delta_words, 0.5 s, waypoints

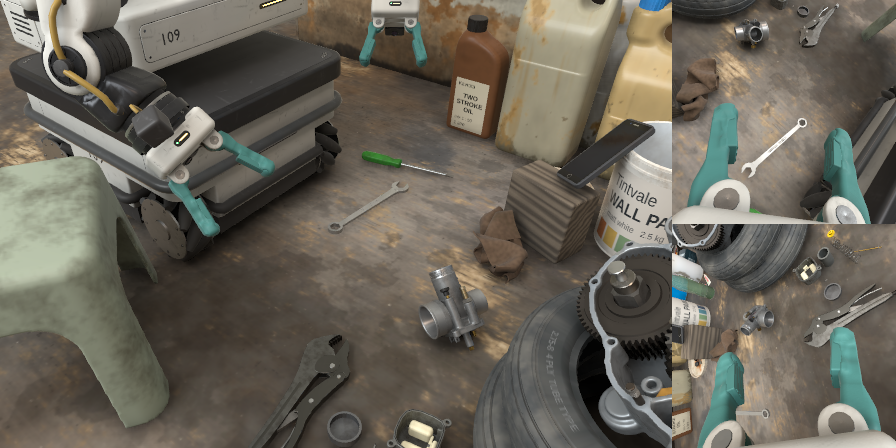R -106 329 473, 71 66 -25, -62 40 -67, 72. L 87 321 835, -6 67 -74, -99 2 11, 72. Camera 600, 0 61 79, 100 1 0

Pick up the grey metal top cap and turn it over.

R right 74 down 138 near 71 tipnear 14 ccw 3 tipleft 11 close 6 L right 0 tipaway 0
